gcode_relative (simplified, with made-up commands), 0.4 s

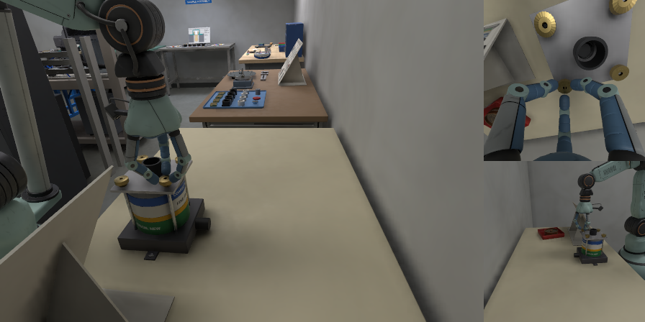R 333 4 177, -1 0 -100, 78 63 -1, 23, tips 0 -20 144, 17 10 145, -16 10 145. Base. Camera 500 -430 431, -4 88 -47, 100 2 -5

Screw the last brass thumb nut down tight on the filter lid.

G91 G1 X-0.3 Y-0.1 Z-0.1 A0.6 B0.1 C47.4 S29.0
M100 (thumb) 0.0 -3.5 1.4
M100 (index) 2.3 2.5 2.2
M100 (middle) -4.7 2.2 2.3
